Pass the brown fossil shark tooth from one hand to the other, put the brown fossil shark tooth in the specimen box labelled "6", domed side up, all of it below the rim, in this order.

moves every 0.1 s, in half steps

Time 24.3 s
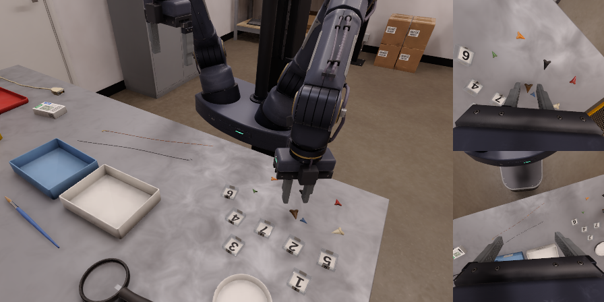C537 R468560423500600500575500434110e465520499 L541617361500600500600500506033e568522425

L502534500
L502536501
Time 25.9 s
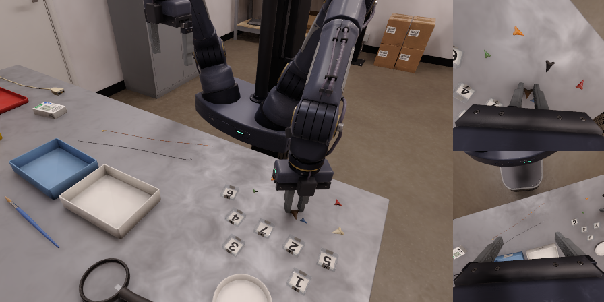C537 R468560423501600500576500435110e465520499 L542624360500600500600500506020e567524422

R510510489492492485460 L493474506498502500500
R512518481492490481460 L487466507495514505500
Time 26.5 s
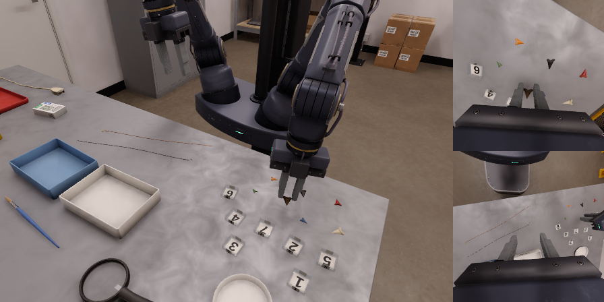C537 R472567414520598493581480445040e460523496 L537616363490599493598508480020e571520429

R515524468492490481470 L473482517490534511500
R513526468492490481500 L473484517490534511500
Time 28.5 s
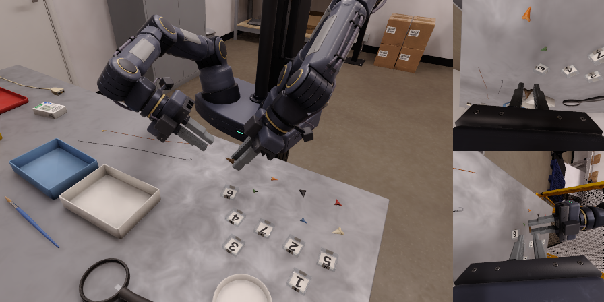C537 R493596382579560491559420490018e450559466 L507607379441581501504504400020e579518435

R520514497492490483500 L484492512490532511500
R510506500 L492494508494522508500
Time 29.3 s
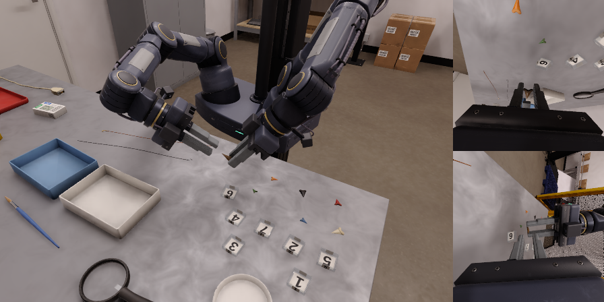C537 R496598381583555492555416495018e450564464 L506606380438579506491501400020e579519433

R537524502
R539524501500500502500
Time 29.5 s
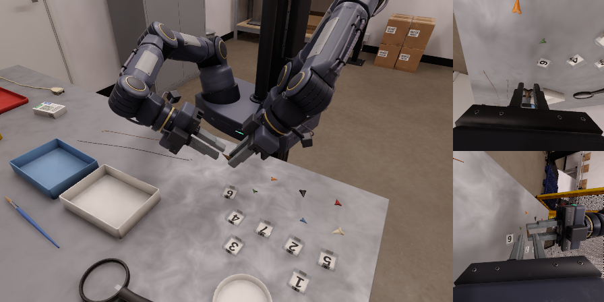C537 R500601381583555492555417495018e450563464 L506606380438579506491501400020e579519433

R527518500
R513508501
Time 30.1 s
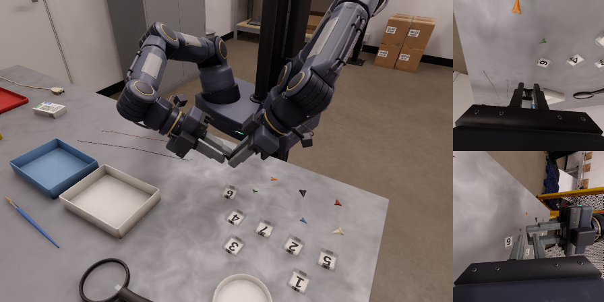C537 R503603381583556492555417494018e452564464 L506606380438579506491501400020e579519433

R499498506
hold
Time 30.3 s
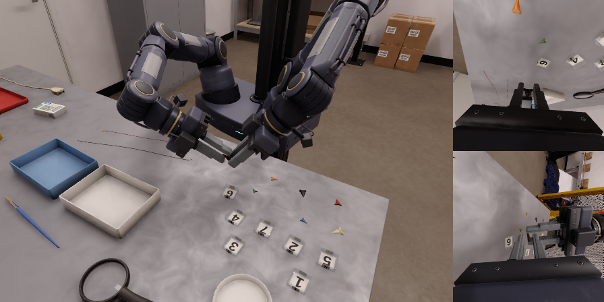C537 R503603381583556492555417494018e451563464 L506606380438579506491501400020e579519433

R499496506
hold
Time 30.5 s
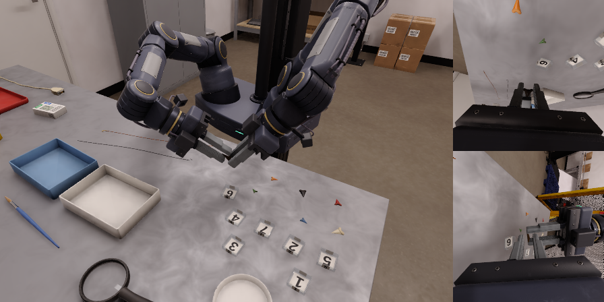C537 R503603381583556492555417494018e451563464 L506606380438579506491501400020e579519433

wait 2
R500498502500500500483
hold
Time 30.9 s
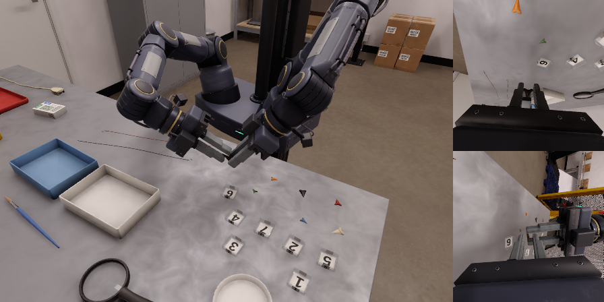C537 R503603381583556492555417494018e451563464 L506606380438579506491501400020e579519433

hold
hold
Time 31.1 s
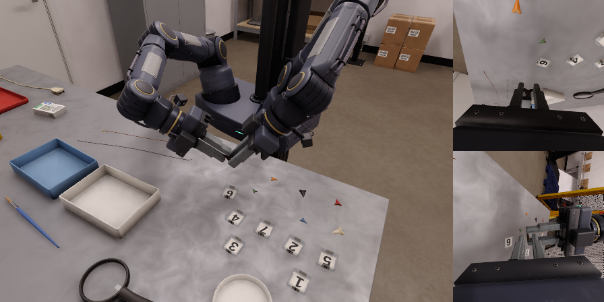C537 R503603381583556492555417494007e451563464 L506606380438579506491501400020e579519433

hold
hold
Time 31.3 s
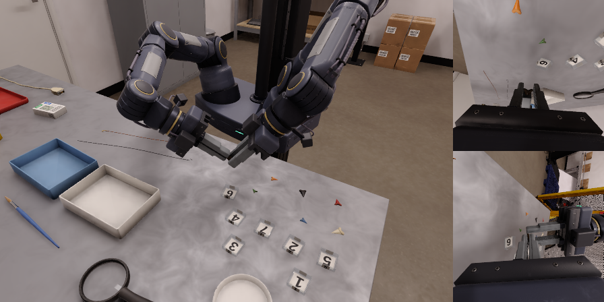C537 R503603381583556492555417494003e451563464 L506606380438579506491501400020e579519433

hold
hold
L499498502500500500520
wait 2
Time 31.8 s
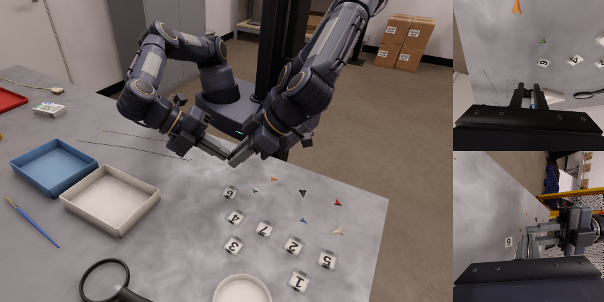C537 R503603381583556492556417494003e451563464 L506606380438579506491501400020e579519433

hold
hold
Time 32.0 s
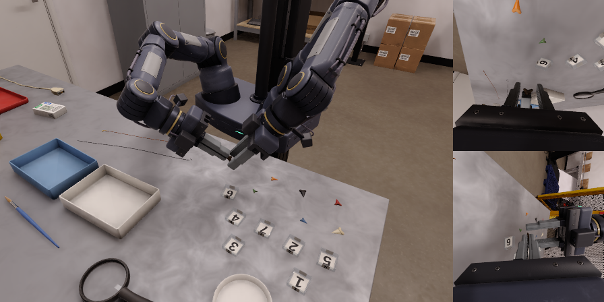C537 R503603381583556492555417494003e451563464 L505606380438579506491501400040e579519433

hold
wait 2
L507490503
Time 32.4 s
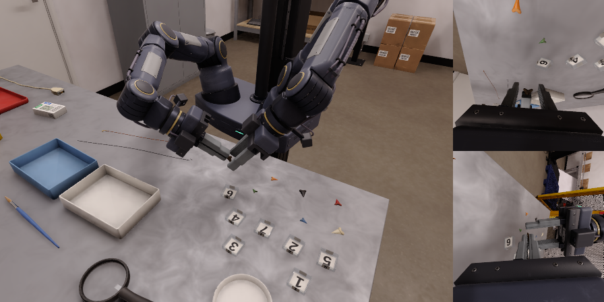C537 R503603381583556492555417494003e451563464 L505606380438579506491501400040e579519433

L519478502
R500504498499504504500 L536462498
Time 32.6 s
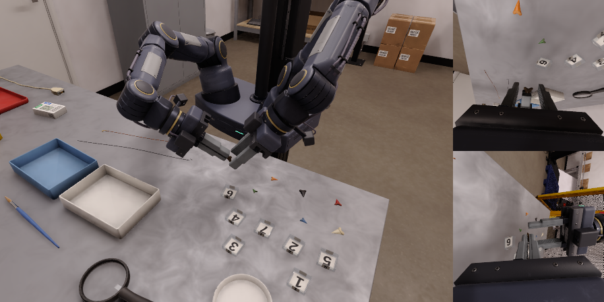C537 R503603381583556492555417494003e451563464 L507604380438579506491501400040e579519435

R498514490501514512500 L556450495
R497528478504522516500 L569446496
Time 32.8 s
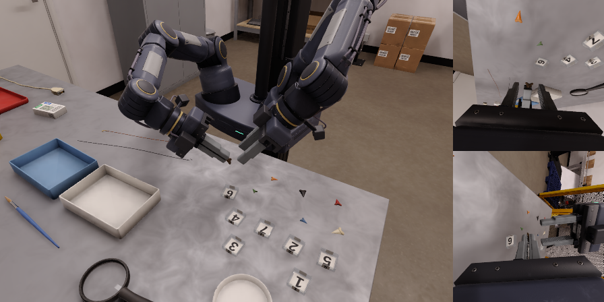C537 R503604380580559489558419492003e451561465 L513599379438579506492501400040e580517439

R498540466504524518500 L573446497
R500544465502524518500 L565454495
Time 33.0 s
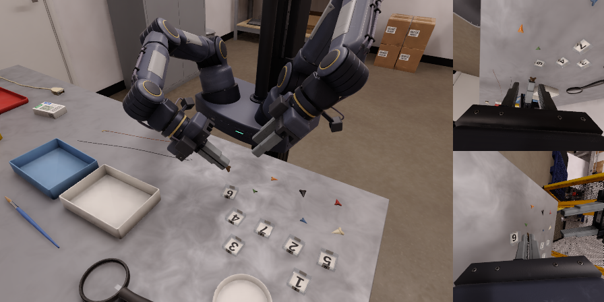C537 R502608376575564483562423485003e453561464 L520593379438579506491501400040e581516444

R503538477502524518500 L552464496
R502522489501518514500 L533476500
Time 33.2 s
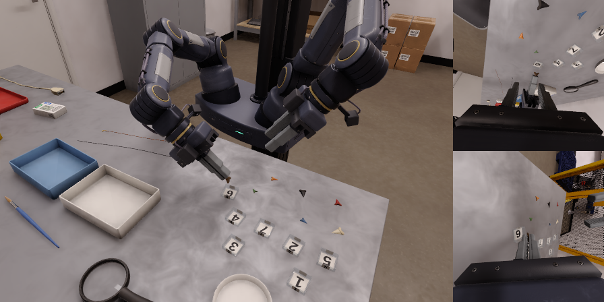C537 R503613373569569478565427479003e455560464 L526590378438578506492501400040e582515446

R500510498500510508500
hold
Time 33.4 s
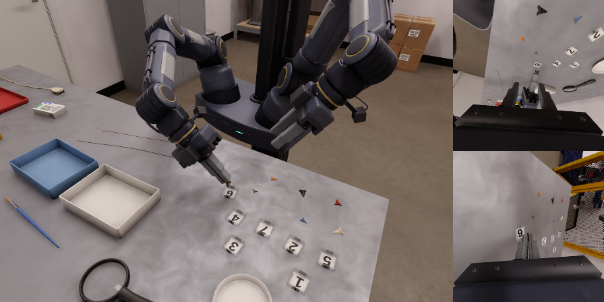C537 R503614373566571475567430476003e456558464 L528588378438578506491501400040e582515447

R501498504500500500500
hold
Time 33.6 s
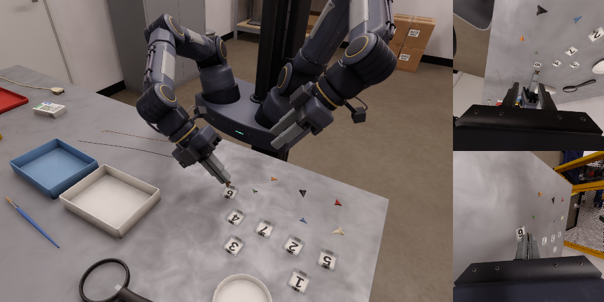C537 R503614373566571475567430476003e456558464 L528588378438579506491501400040e582515447

hold
hold
R506512501
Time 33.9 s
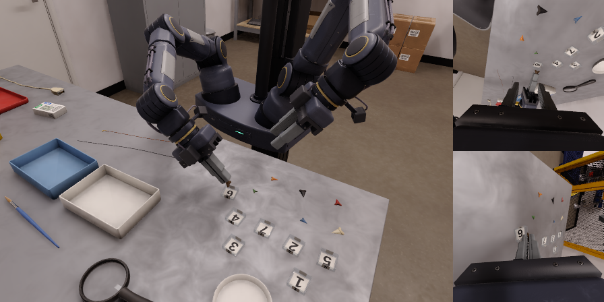C537 R503614373566571475567430476003e456558464 L528588378438579506491501400040e582515447

R514524497
R516528496 L500498502
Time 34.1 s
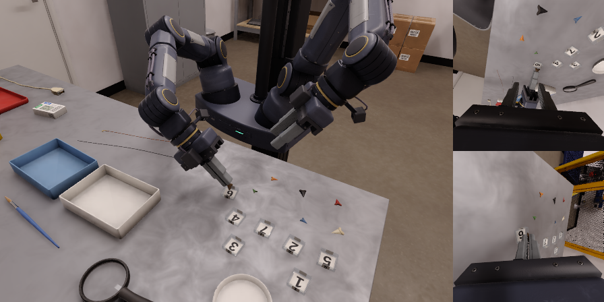C537 R504617372566571475567430476003e457560463 L528588378438579506491501400040e582515447

R512522497
R508516500502500501500
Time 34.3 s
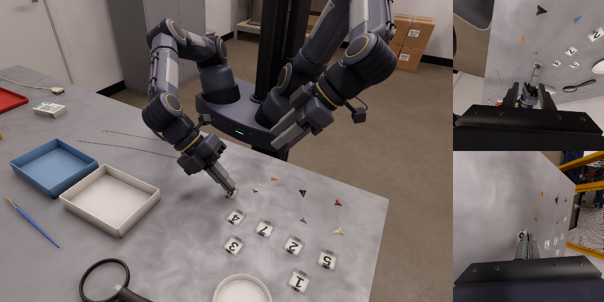C537 R506620372566571475567430476003e457561462 L528588378438579506491501400040e582515447

R504510501
R502504501500500500500
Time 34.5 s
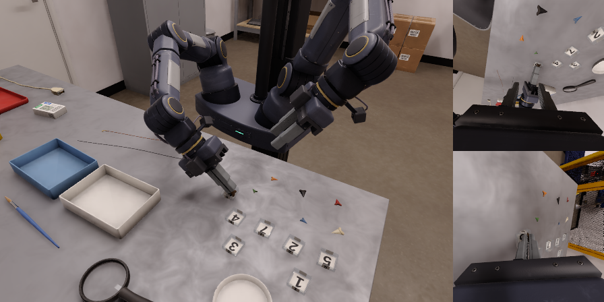C537 R506621371565572476567430475003e458562462 L528588378438579506491501400040e582515447

hold
hold
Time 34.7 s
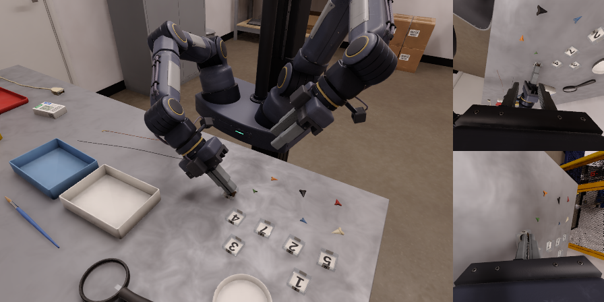C537 R506621371566572476567430475003e458562462 L528588378438579506491501400040e582515447

R501498504500500500510
R500498502500500500507
R499498502
hold
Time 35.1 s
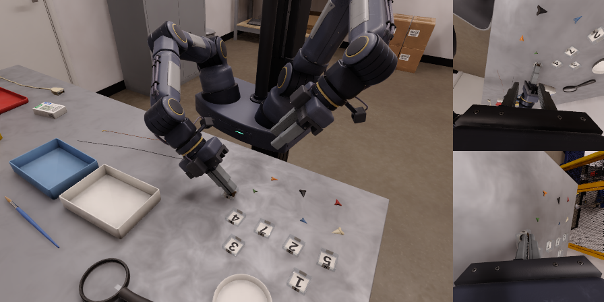C537 R506621371566572476567430475003e458562462 L528588378438579506491501400040e582515447

hold
hold
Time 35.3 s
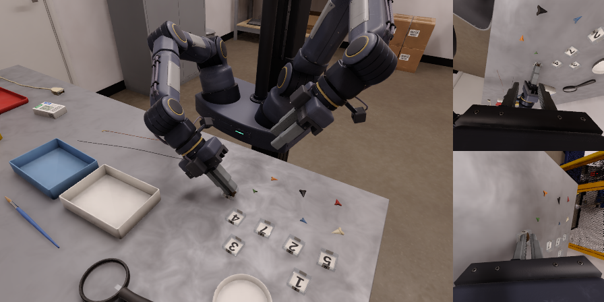C537 R506621371566572476567430475009e458562462 L528588378438579506491501400040e582515447

hold
hold
hold
